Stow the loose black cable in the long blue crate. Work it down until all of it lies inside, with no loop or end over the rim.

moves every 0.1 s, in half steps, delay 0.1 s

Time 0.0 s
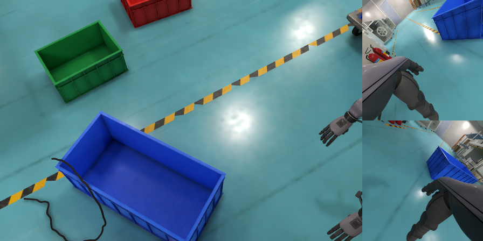C559 R680914465500600500413500450096t515488623i526605624m505606625r484606622l460602603e767826500 L656900346500600500587500550096t515512623i526395624m505394625r484394622l460398603e747808361

hold
R495504512501502498500
R486512532504504495500
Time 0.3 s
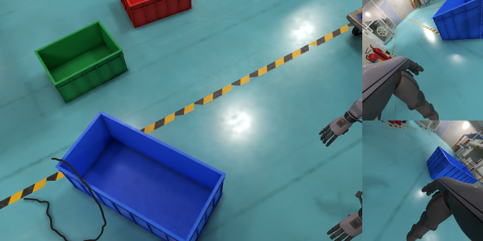C559 R680915466500600500413501450096t515488623i526605624m505606625r484606622l460602603e767826501 L656900346500600500587500550096t515512623i526395624m505394625r484394622l460398603e747808361

R474518556506508492500
R463518578509510489500
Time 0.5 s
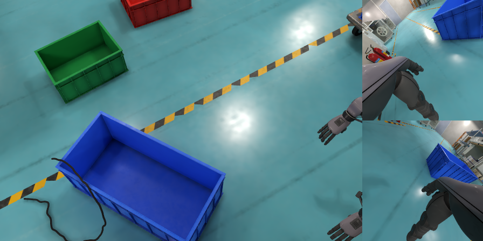C559 R677917474504600503412505454096t515488623i526605624m505606625r484606622l460602603e763826503 L656900345500600500587500550096t515512623i526395624m505394625r484394622l460398603e747808361

R455516593509512489500
R453510596509514489500
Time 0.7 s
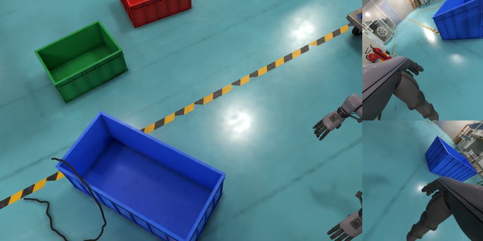C559 R673918481508600506410509457096t515488623i526605624m505606625r484606622l460602603e757825507 L656900346500600500587500550096t515512623i526395624m505394625r484394622l460398603e747808361

R453504596511516491500
R453500596512518492500
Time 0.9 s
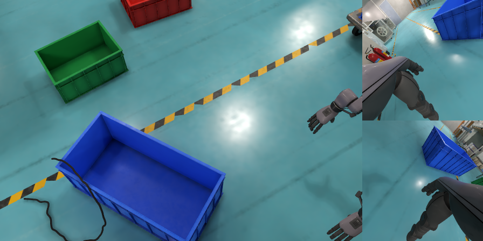C559 R668919492512599508408514462096t515488623i526605624m505606625r484606622l460602603e751823511 L656900346500600500587500550096t515512623i526395624m505394625r484394622l460398603e747808361

R452494598511518493500
R452486598510520495500
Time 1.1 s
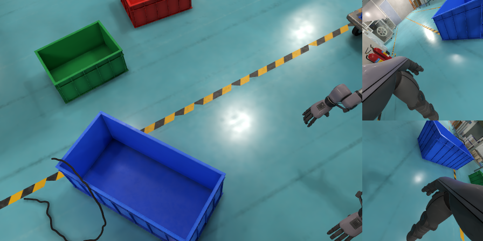C559 R663918502515598511407518469096t515488623i526605624m505606625r484606622l460602603e745821514 L656900345500600500587500550096t515512623i526395624m505394625r484394622l460398603e747808361

R453480596508520496500
R454476598510520498500
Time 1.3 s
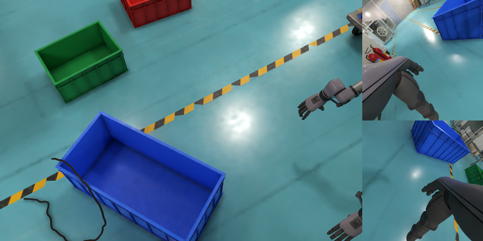C559 R657916515518597513404520479096t515488623i526605624m505606625r484606622l460602603e740819517 L656900346500600500587500550096t515512623i526395624m505394625r484394622l460398603e747808361

R454472595510520498500
R455468593510520498500
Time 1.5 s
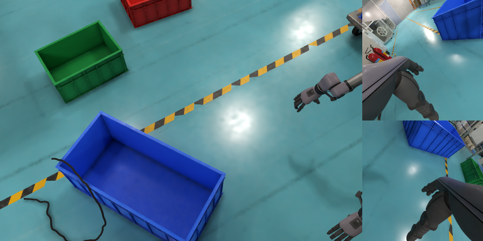C559 R653913523519597515404522485096t515488623i526605624m505606625r484606622l460602603e735816520 L656900346500600500587500550096t515512623i526395624m505394625r484394622l460398603e747808361

R457462592508520499500
R458458590508522499500
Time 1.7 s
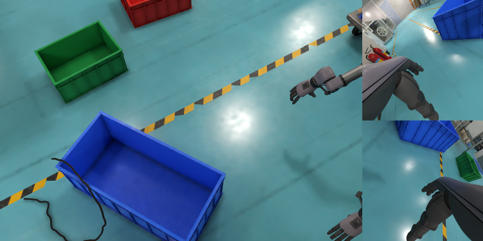C559 R649910533521596516403522493096t515488623i526605624m505606625r484606622l460602603e730813522 L656900346500600500587500550096t515512623i526395624m505394625r484394622l460398603e747808361

R461454590507522501500
R462452588509522502500
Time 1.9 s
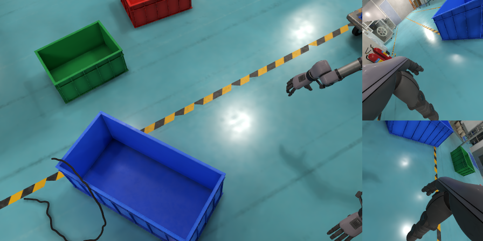C559 R644905542522596516403522501096t515488623i526605624m505606625r484606622l460602603e726810525 L656900346500600500587500550096t515512623i526395624m505394625r484394622l460398603e747808361

R465448588507522504500
R463442587507524504500
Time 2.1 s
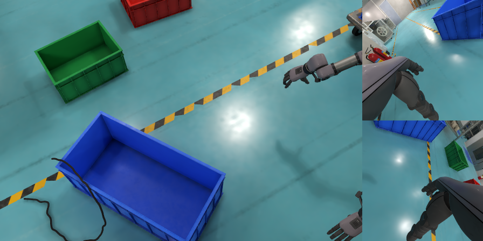C559 R640899551523596517403521510096t515488623i526605624m505606625r484606622l460602603e722807527 L656900346500600500587500550096t515512623i526395624m505394625r484394622l460398603e747808361

R466440587505524504500
R469438584505522504500
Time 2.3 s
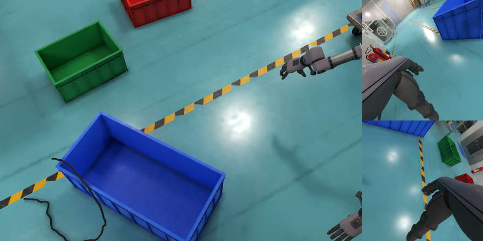C559 R637893561523596517404519519096t515488623i526605624m505606625r484606622l460602603e718803528 L656900346500600500587500550096t515512623i526395624m505394625r484394622l460398603e747808361

R473434582506524505500
R474430580505524507500
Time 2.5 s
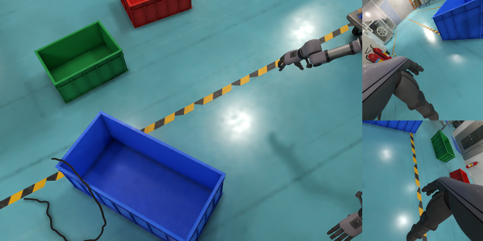C559 R634886569523596516406517528096t515488623i526605624m505606625r484606622l460602603e715799530 L656900346500600500587500550096t515512623i526395624m505394625r484394622l460398603e747808361

R477428580504524508500
R480426580504524508500
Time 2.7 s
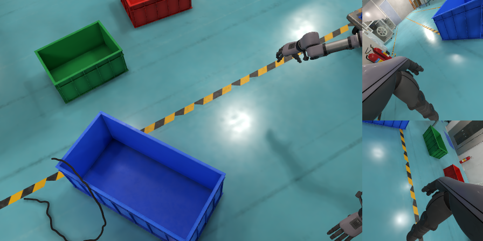C559 R631878578521597515408514536096t515488623i526605624m505606625r484606622l460602603e712795532 L656900346500600500587500550096t515512623i526395624m505394625r484394622l460398603e747808361

R482424577504524508500
R486424572504524508500
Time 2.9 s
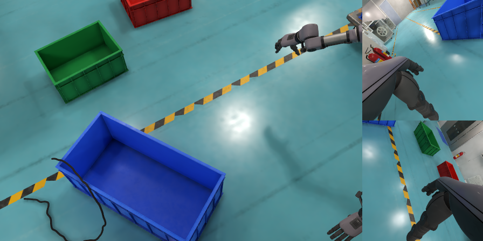C559 R629870586519597514411511544096t515488623i526605624m505606625r484606622l460602603e709791533 L656900346500600500587500550096t515512623i526395624m505394625r484394622l460398603e747808361

R490428565504522508500
R492434556504520508500
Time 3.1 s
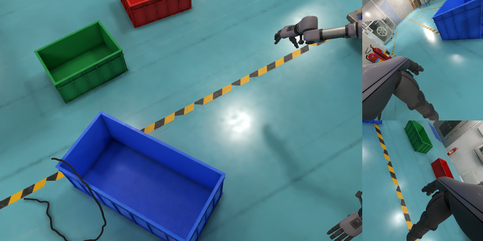C559 R628862593517597514415508552096t515488623i526605624m505606625r484606622l460602603e707787535 L656900346500600500587500550096t515512623i526395624m505394625r484394622l460398603e747808361

R494448545502516507500
R497462531500512506500
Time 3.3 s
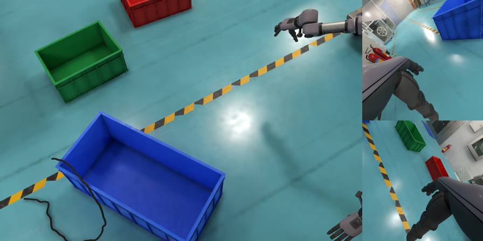C559 R627857598516598513418505557096t515488623i526605624m505606625r484606622l460602603e706784535 L656900346500600500587500550096t515512623i526395624m505394625r484394622l460398603e747808361

R500476518
R499492507502502501500
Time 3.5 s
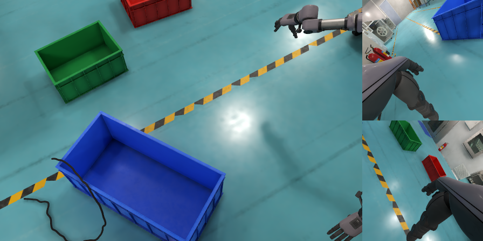C559 R627853600515598513420504560096t515488623i526605624m505606625r484606622l460602603e705782536 L656900346500600500587500550096t515512623i526395624m505394625r484394622l460398603e747808361

hold
hold
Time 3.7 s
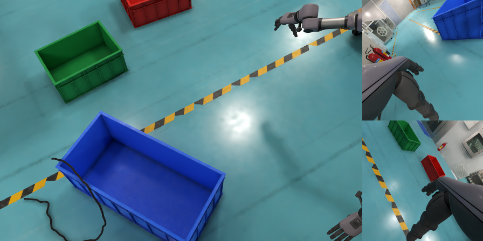C559 R626853601514598513420504560096t515488623i526605624m505606625r484606622l460602603e705783536 L656900346500600500587500550096t515512623i526395624m505394625r484394622l460398603e747808361

R501500498
B500499501
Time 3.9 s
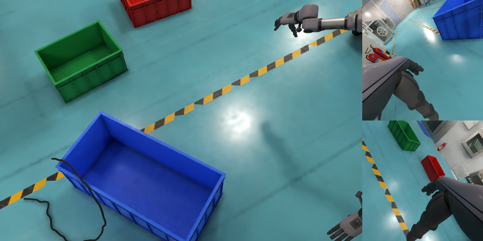C559 R626854600514598513420504560096t515488623i526605624m505606625r484606622l460602603e705782536 L656900345500600500587500550096t515512623i526395624m505394625r484394622l460398603e747808361

B500496503
B499491506
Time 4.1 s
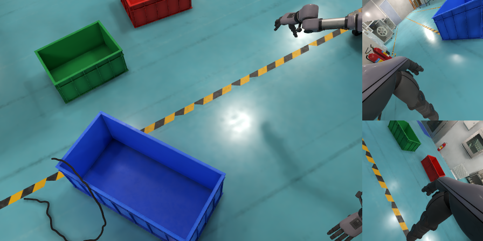C559 R626854600514598514419504559096t515488623i526605624m505606625r484606622l460602603e705782537 L656900345500600500586500551096t515512623i526395624m505394625r484394622l460398603e747808361

B499486509
B499482512
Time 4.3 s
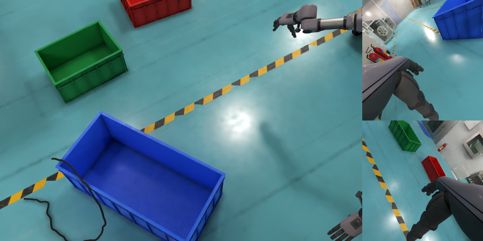C559 R623854600514598514419504558096t515488623i526605624m505606625r484606622l460602603e702782538 L656900346500600500586500551096t515512623i526395624m505394625r484394622l460398603e747808363

B499478515
B499474517
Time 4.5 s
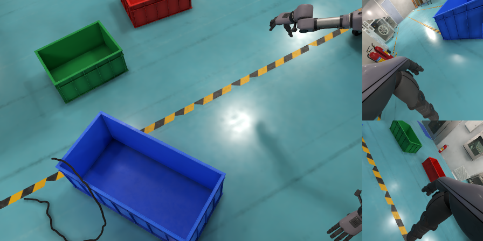C559 R617854601514598514418504557096t515488623i526605624m505606625r484606622l460602603e698782540 L655900348500600500585500553096t515512623i526395624m505394625r484394622l460398603e746808366

B499470520
B499465523
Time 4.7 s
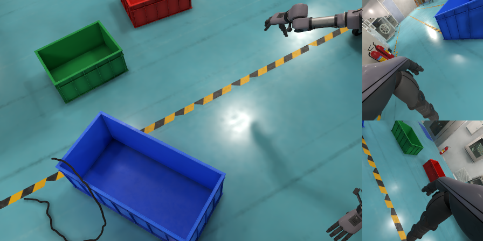C559 R609854602514598514416504554096t515488623i526605624m505606625r484606622l460602603e692782543 L655900349500600500583500556096t515512623i526395624m505394625r484394622l460398603e745808370

B499461527
B499457529
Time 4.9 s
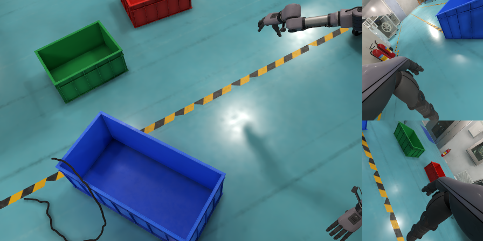C559 R599854602513598515414504551096t515488623i526605624m505606625r484606622l460602603e684782547 L654900351500600500581500559096t515512623i526395624m505394625r484394622l460398603e743808376

B498455531
B498450533
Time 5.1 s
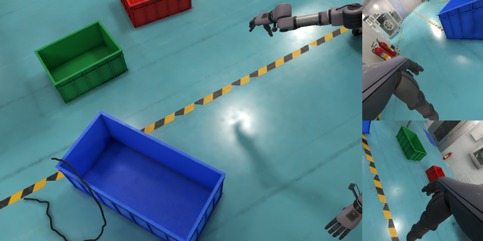C559 R587854602512598516412504547096t515488623i526605624m505606625r484606622l460602603e674782550 L653900354500600500578500562096t515512623i526395624m505394625r484394622l460398603e741808383

B499447536
B499444538
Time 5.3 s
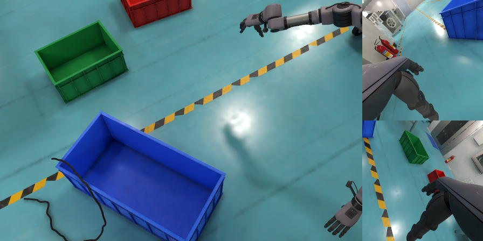C559 R573854601512598516410504542096t515488623i526605624m505606625r484606622l460602603e663782554 L653900357500600500575500566096t515512623i526395624m505394625r484394622l460398603e738808390

B499441540
B499438541
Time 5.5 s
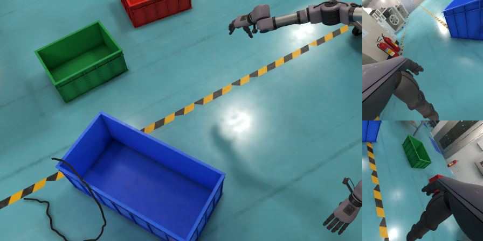C559 R553854598510598517407504536096t515488623i526605624m505606625r484606622l460602603e650782557 L650900361500600500570500572096t515512623i526395624m505394625r484394622l460398603e735808398

B499435544
B498434545
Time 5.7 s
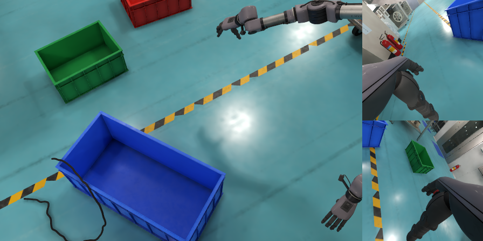C559 R536853595509598518405504529096t515488623i526605624m505606625r484606622l460602603e635782560 L648900365500600500565500576096t515512623i526395624m505394625r484394622l460398603e730808407

B499431547
B499429548
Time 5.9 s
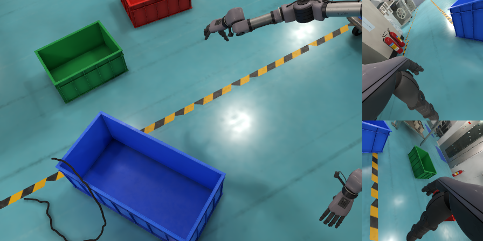C559 R522854591508598518403504524096t515488623i526605624m505606625r484606622l460602603e619782562 L647900367500600500561500579096t515512623i526395624m505394625r484394622l460398603e725808416

B499428548
B499425550
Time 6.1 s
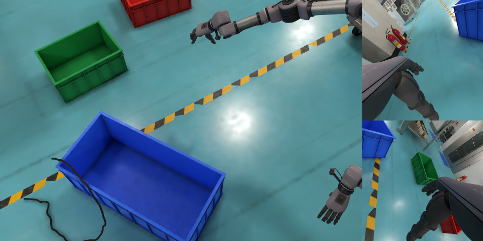C559 R504854585507598519402504517096t515488623i526605624m505606625r484606622l460602603e603782564 L644900371500600500555500584096t515512623i526395624m505394625r484394622l460398603e719808425

B499426550
B499423552
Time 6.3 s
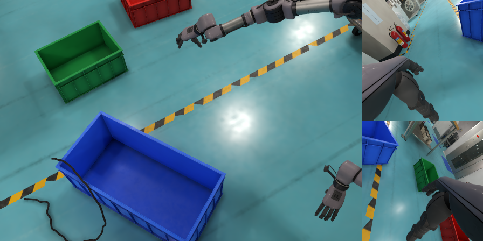C559 R480854576505598519400504508096t515488623i526605624m505606625r484606622l460602603e585782563 L640900375500600500547500588096t515512623i526395624m505394625r484394622l460398603e711808434

B499423552
B499423552
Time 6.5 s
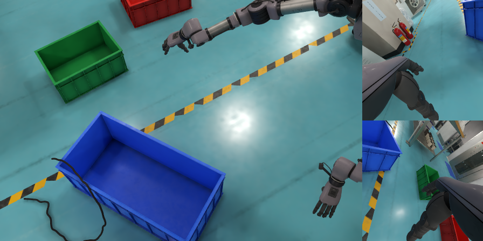C559 R467854568504598520400504502096t515488623i526605624m505606625r484606622l460602603e568782562 L638900378500600500542500591096t515512623i526395624m505394625r484394622l460398603e703808443

B499423553
R498500499 B500423552
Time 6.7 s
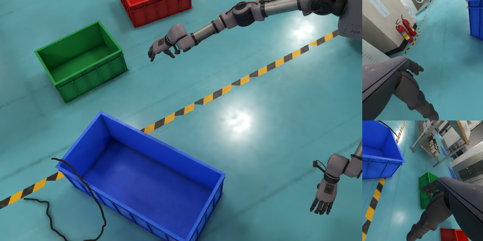C559 R448853558502598520400504494096t515488623i526605624m505606625r484606622l460602603e550782559 L634900381500600500534500594096t515512623i526395624m505394625r484394622l460398603e695808451

B500422553
B499423552
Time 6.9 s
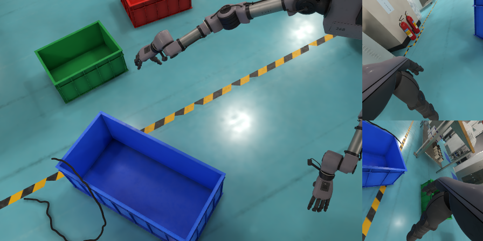C559 R427853542501598520401504485096t515488623i526605624m505606625r484606622l460602603e533783554 L629900384500600500525500597096t515512623i526395624m505394625r484394622l460398603e685808458

B499425551
B499425551
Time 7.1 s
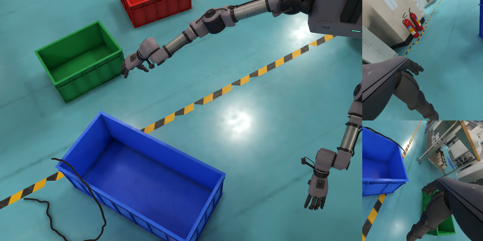C559 R416853532499598520402504479096t515488623i526605624m505606625r484606622l460602603e516782548 L626900386500600500520500598096t515512623i526395624m505394625r484394622l460398603e675808464

B499425550
B499428548
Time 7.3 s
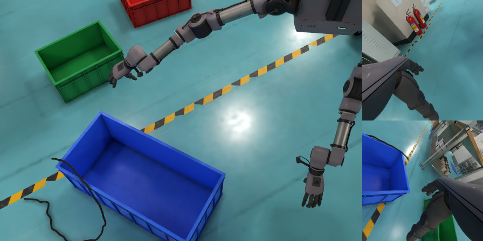C559 R402854518498598520404504472096t515488623i526605624m505606625r484606622l460602603e500782542 L623900388500600500512500599096t515512623i526395624m505394625r484394622l460398603e665808470

B499430547
B499433546
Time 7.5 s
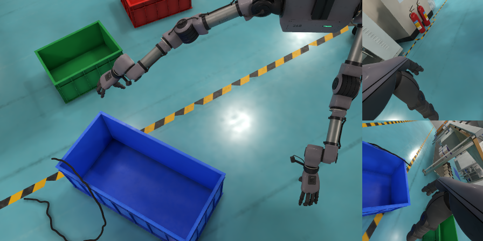C559 R388853504496598520406504465096t515488623i526605624m505606625r484606622l460602603e486782534 L618900389500600500505500600096t515512623i526395624m505394625r484394622l460398603e655808474

B499435544
B499438542
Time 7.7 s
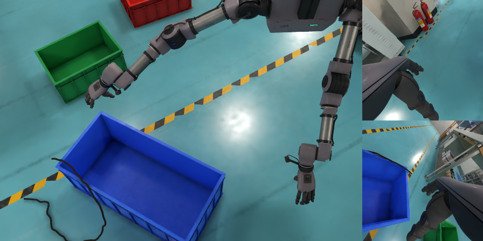C559 R378853489495598519409504459096t515488623i526605624m505606625r484606622l460602603e473782527 L614900391500600500499500600096t515512623i526395624m505394625r484394622l460398603e646808478

B498439541
B498442539
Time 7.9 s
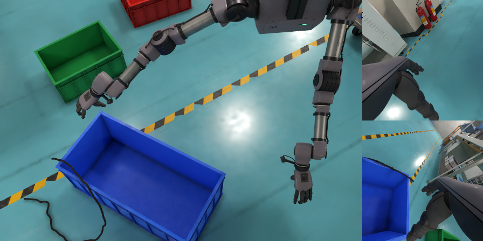C559 R369854475494598519412504453096t515488623i526605624m505606625r484606622l460602603e461783519 L611900392500600500492500600096t515512623i526395624m505394625r484394622l460398603e637808480

B499446536
B499449535
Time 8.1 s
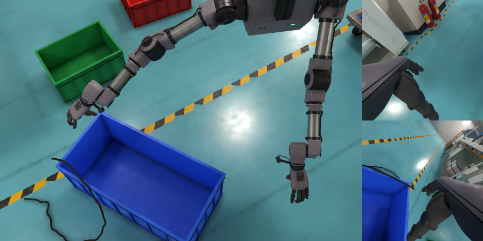C559 R361853463493598519414504449096t515488623i526605624m505606625r484606622l460602603e451782511 L607900392500600500487500599096t515512623i526395624m505394625r484394622l460398603e629808482

B499452533
B498456530
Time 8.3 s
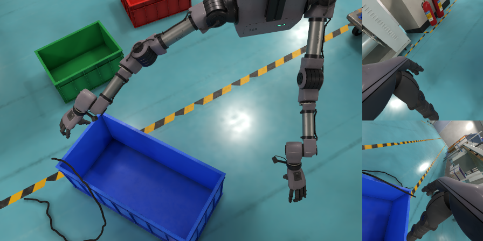C559 R355853451492598518417504445096t515488623i526605624m505606625r484606622l460602603e443782503 L605900393500600500482500598096t515512623i526395624m505394625r484394622l460398603e622808484

B498459527
B498464524
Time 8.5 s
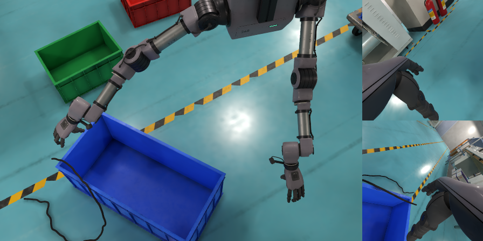C559 R350853441491598518419504441096t515488623i526605624m505606625r484606622l460602603e435782497 L602900393500600500478500598096t515512623i526395624m505394625r484394622l460398603e615808485

B495480522
B493494520
